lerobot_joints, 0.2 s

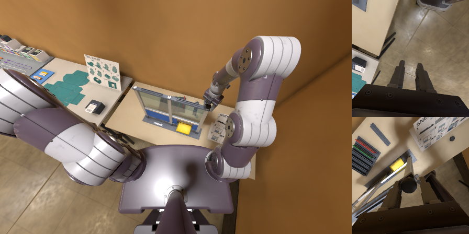R joints 3 24 7 119 0 31 -136, 403 -204 1218, 0 0 -100, -72 -70 0, 44. L joints 54 -6 40 137 69 -6 -33, 172 383 1183, 3 22 -98, -100 -1 -4, 28. Torso joints 970. Base. Head 0 62. Camera 6 1 1827, 47 0 -88, 0 -100 0
{"right_j1.pos": 2.6, "right_j2.pos": 24.0, "right_j3.pos": 6.7, "right_j4.pos": 118.6, "right_j5.pos": -0.3, "right_j6.pos": 30.8, "right_j7.pos": -136.5, "right_grip.pos": 47, "left_j1.pos": 54.3, "left_j2.pos": -6.2, "left_j3.pos": 40.5, "left_j4.pos": 136.6, "left_j5.pos": 68.7, "left_j6.pos": -6.2, "left_j7.pos": -32.5, "left_grip.pos": 30, "t1.pos": 969.8, "forward.pos": 0.0, "left.pos": 0.0, "turn_left.pos": 0.0, "pan.pos": -0.1, "tilt.pos": 61.9}

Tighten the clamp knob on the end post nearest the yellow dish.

{"right_j1.pos": 2.7, "right_j2.pos": 23.8, "right_j3.pos": 7.2, "right_j4.pos": 118.3, "right_j5.pos": 0.5, "right_j6.pos": 31.0, "right_j7.pos": -162.8, "right_grip.pos": 33, "left_j1.pos": 54.3, "left_j2.pos": -6.3, "left_j3.pos": 40.5, "left_j4.pos": 136.6, "left_j5.pos": 68.7, "left_j6.pos": -6.2, "left_j7.pos": -32.5, "left_grip.pos": 30, "t1.pos": 969.8, "forward.pos": -0.1, "left.pos": 0.1, "turn_left.pos": 0.0, "pan.pos": 0.0, "tilt.pos": 61.8}
